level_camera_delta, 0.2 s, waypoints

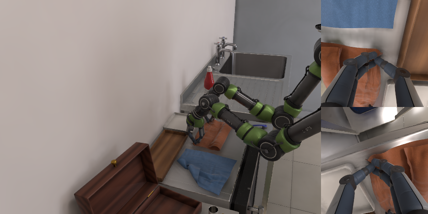R 236 837 1445, 3 100 -2, 81 -3 -58, 0, tips 0 -8 145, 12 2 147, -12 0 146. L 138 839 1245, 3 100 -1, -90 3 44, 0, tips 0 8 145, 12 -3 147, -12 -3 147. Base. Camera 856, -2 46 89, 100 5 0

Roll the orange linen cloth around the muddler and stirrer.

R508481497503501506500t500511495i500490495m500491496 L508480496503500506500t500489495i500509496m500509496 B500500500
